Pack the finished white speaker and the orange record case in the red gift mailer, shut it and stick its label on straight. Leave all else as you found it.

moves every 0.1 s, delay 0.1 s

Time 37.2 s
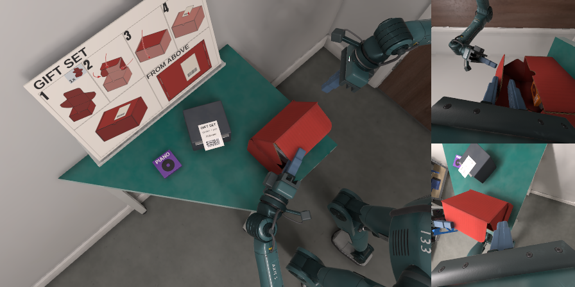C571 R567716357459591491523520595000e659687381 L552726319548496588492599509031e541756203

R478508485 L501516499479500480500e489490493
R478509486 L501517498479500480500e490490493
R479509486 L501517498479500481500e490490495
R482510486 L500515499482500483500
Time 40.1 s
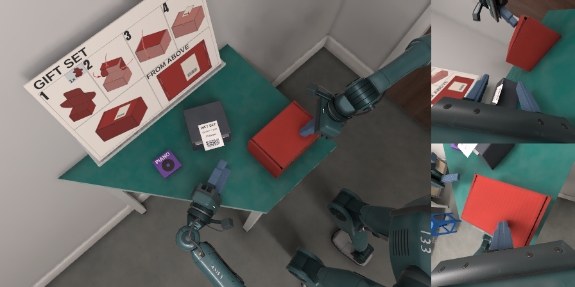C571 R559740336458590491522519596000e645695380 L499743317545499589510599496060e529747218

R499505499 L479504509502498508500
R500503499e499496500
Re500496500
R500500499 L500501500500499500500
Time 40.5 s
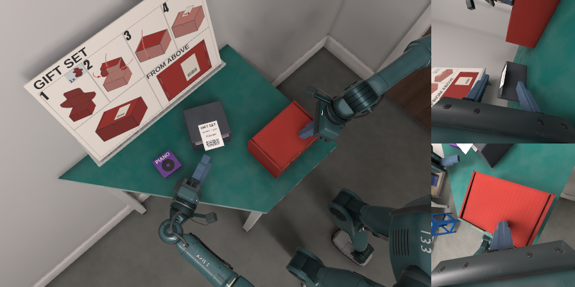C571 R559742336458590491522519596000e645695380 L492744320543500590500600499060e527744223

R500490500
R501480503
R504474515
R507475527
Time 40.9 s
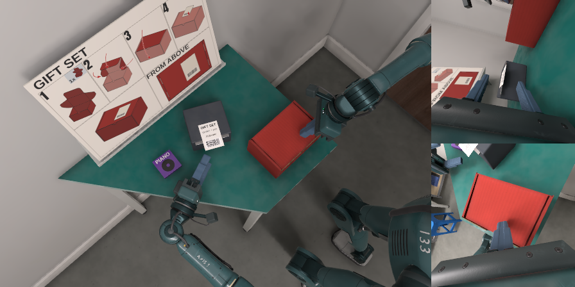C571 R559736337458591491521519596000e647692381 L492745320542500591500600500060e527745223

R509479536
R510483538
R509487534
R507490526
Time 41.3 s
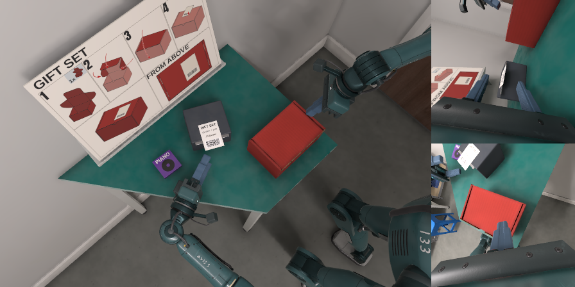C571 R563728351458590491521520596000e657691381 L492745320542500591500600500060e527745223

R503494515
R501498506
hold
hold
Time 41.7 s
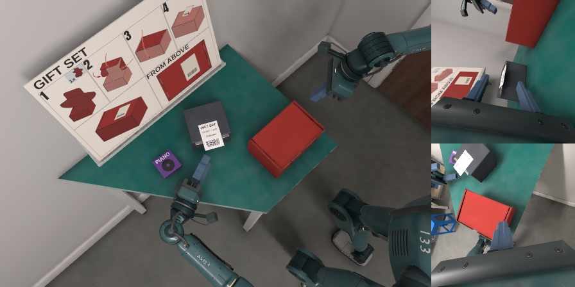C571 R564726357458590491521520596000e659691381 L492745320542500591500600499060e527745223

L505501516500501500460
L510502530501501500460
L511501530501500500460
L508501519500500500460
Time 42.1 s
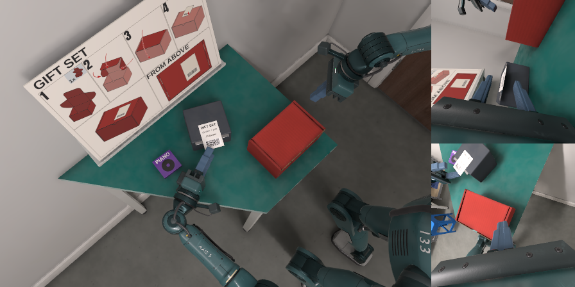C571 R564726357458591491522520596000e658691381 L495745329543499590500600500037e528744229

L504501509500500500463
hold
hold
L500499500
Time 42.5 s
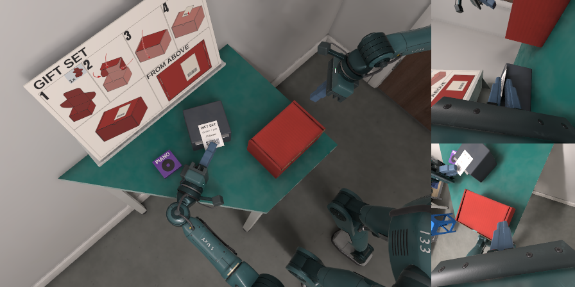C571 R564726357458591491522520596000e658691381 L496745331543499590500600500001e528744231

hold
hold
hold
L503500491e504505492
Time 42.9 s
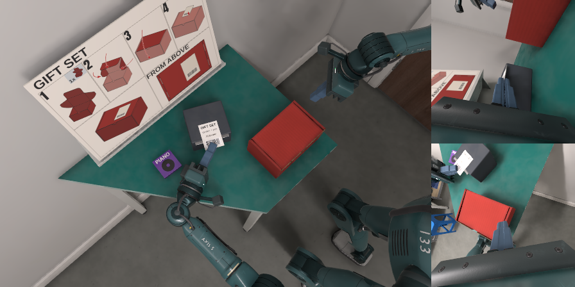C571 R564726357458590491522520596000e658691381 L496745331543500590500600500000e528744231

L506499483e506509482
L507498477499500500500e506510476
L507496477
L508493476500499501500
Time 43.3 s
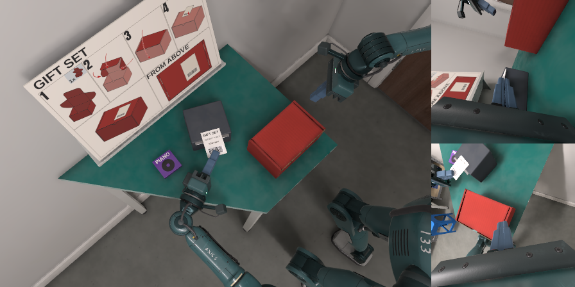C571 R564726357458590491522520596000e659690381 L499744323543500590500600500000e530748222

L512489476500498502500
L523484484499494508500
L535482494498490513500
L544482502499487515500
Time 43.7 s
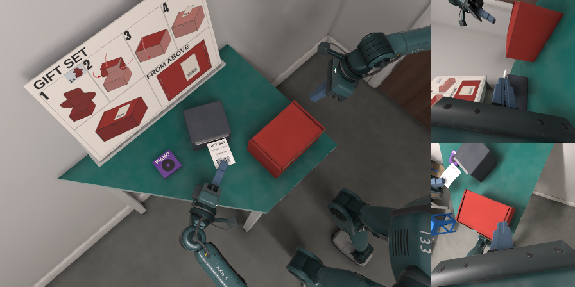C571 R564726357458590491522520596000e659690381 L508738316534506594489599497000e534751206

L548483506500486513500
L552484508502487506500e513505478
L556485509504489498500e518511489
L557487512505491490500e530523505
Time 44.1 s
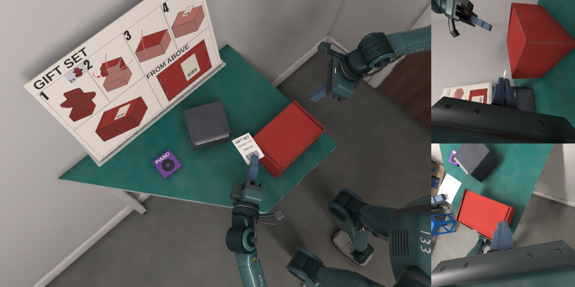C571 R564726357458591491522520596000e659690381 L529732319515507599480598496000e540754196

L555490516504492485500e546535523
L551496525500492483500
L543500533495491484500
L532504534492492488500
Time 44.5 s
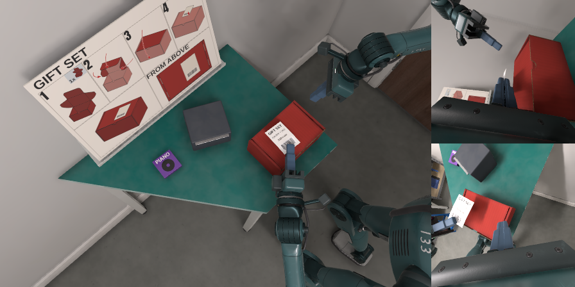C571 R564726357459591491522520596000e659690381 L549729326506503600500600497000e556765206

L521506529492494491500
L510504516494497495500
L503501506
hold
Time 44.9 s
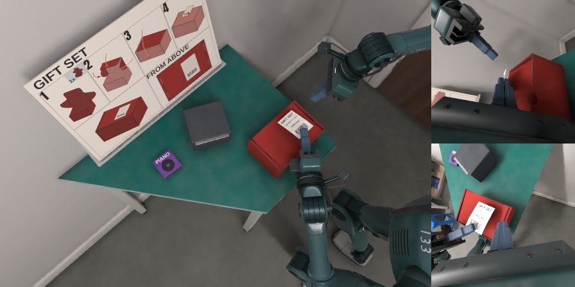C571 R564726357458591491522520596000e659690381 L557731336499513599512598487000e573770224

hold
R492506494 L500507499
R482512487 L499513498
R473517481 L499517497501499500500
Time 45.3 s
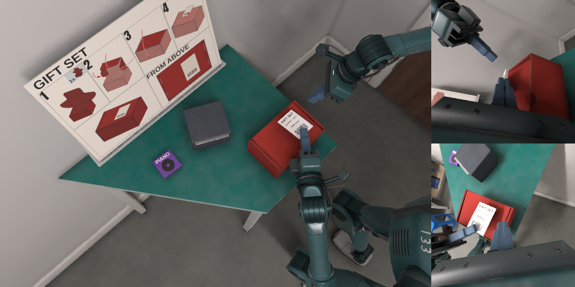C571 R562727355459591491521520596000e657690381 L557732336499513599512598487000e573770224

R469520478 L499515497e502501486
R469523477 L500510498
R471522480
R481521487
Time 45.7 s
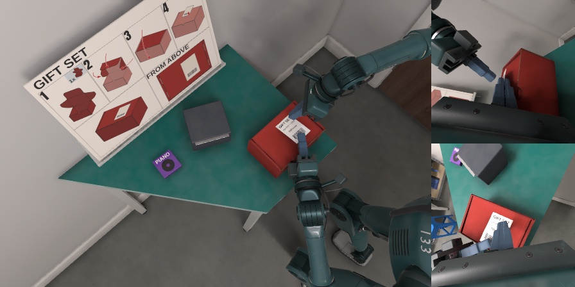C571 R549736346459591491521519596000e643693380 L557737335498512599512599488000e574771219

R492518495500500500500
R498510499
R500505500
hold
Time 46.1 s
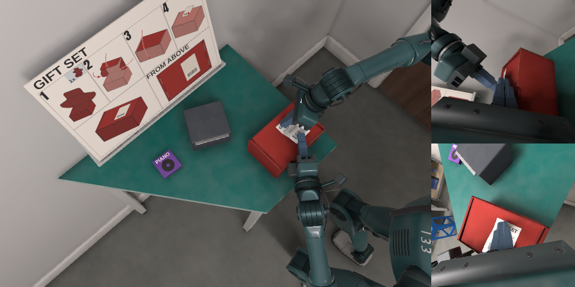C571 R546741344459591491522519596000e638696378 L556738335498512599512599488000e574771219

L501499500
L501499500500500500510
L501499500500500500509
R500504500 L500499499
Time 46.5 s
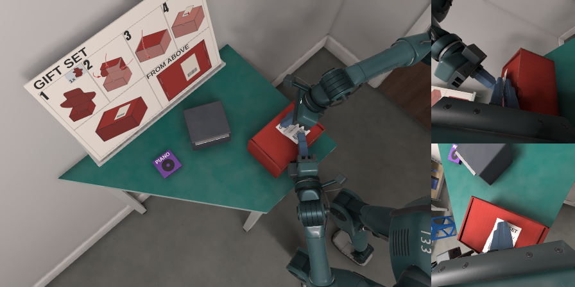C571 R546741344459591491522519596000e638696378 L557737335498512599512599488008e574771219

L503498491
L505497482
L500497475
R500503500 L491496473
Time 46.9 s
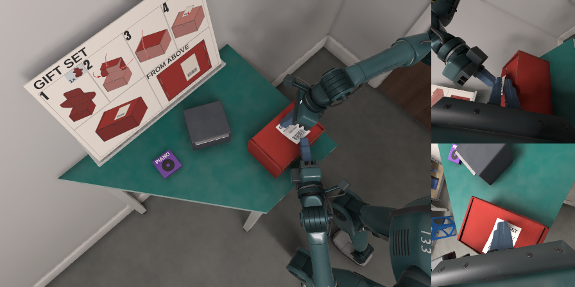C571 R546741344458591491522519596000e638696378 L558736328498512599512599488008e576771213

R501499499 L482495471500501500500e479495470
R503496497 L476495471e473491468
R510496490 L473494471e474489468
R515498486e507495502 L474493473e478487469
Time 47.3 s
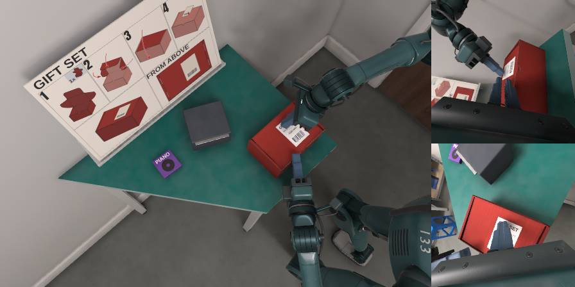C571 R547740342459591491522519596000e638695379 L548734316499512599512599488008e566768201

R511504489 L478495477e482487472
R504508495 L483497482e487489477
R501507499 L490498490e493494487
Le498498496
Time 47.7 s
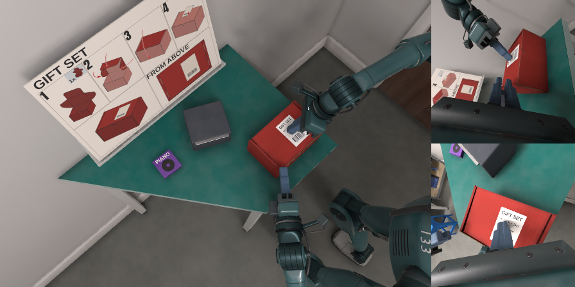C571 R550741339458590491522519596000e640695379 L541732308499512599511599488008e560763191

R501500499
R504496497 L500501500
R510495490
R513498486
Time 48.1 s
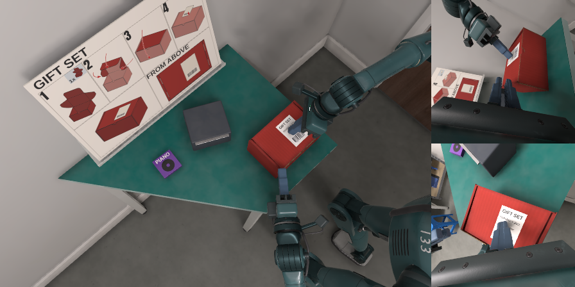C571 R551740338459591491522519596000e640695379 L541732308499512599512599488008e560763191

R510505489
R504509495
R501507499
hold
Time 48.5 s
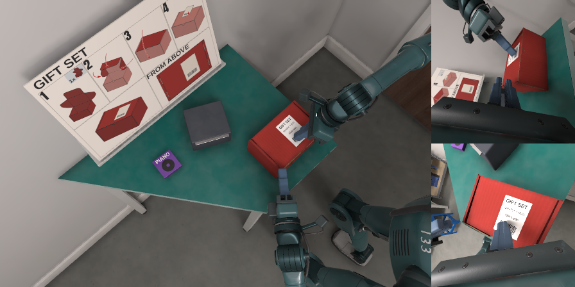C571 R555741334458590491522519596000e641695379 L541732308499512599511599488008e560763191

hold
hold
R501491501500500499540 L495494496500500500540
R504478505500500500540 L491488492500500500540
R512468520500500500540 L490485490500500500540
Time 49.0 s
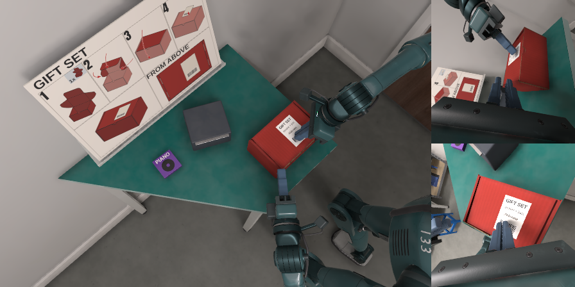C571 R555737335458591491522519596010e642693380 L539730307499512599511599488020e558762190

R523467535500500500540 L490485490500500500540
R528468544500500500540 L489485490500500500540
R530471545500500500540 L490485490500500500540
R525475539500500499540 L490486490500500500533
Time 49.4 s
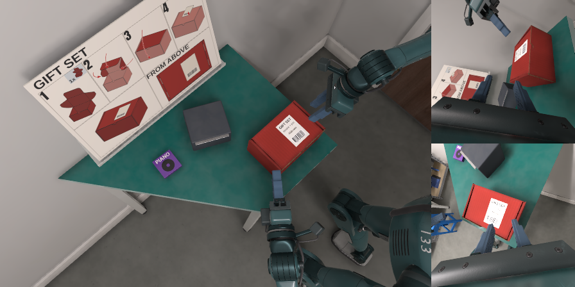C571 R565725349458591491522519596042e654690381 L535724303499512599512599488051e554760189

R519481530500500499533e525493499 L490486491
R510490517 L493491494e491493495
R504496506
R501500500500500500500
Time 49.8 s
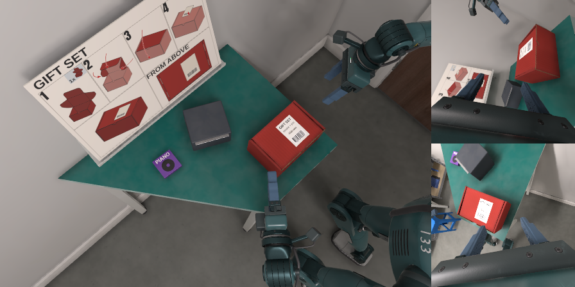C571 R572719360459591491522519596079e666688381 L532720300499512599511599488080e550756186

hold
hold
R499500500
hold
hold
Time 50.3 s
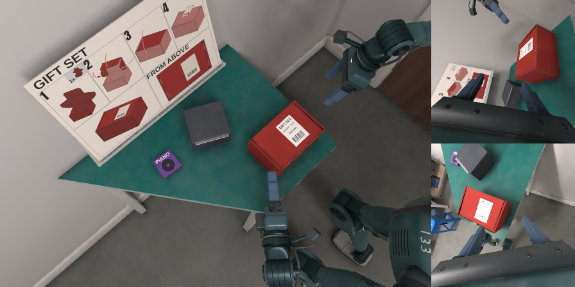C571 R572719359459591491522520596079e666688381 L532720300499512599511599488080e550756186

hold
hold
hold
hold
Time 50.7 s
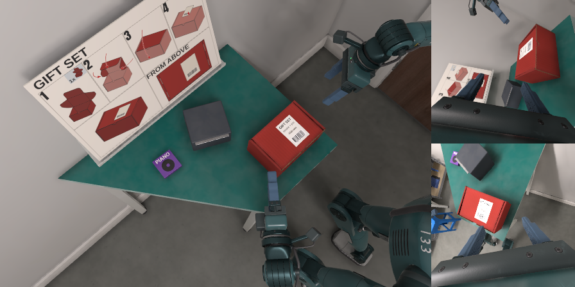C571 R572719360459591491522519596079e666688381 L532720300499512599512599488080e550756186

hold
hold
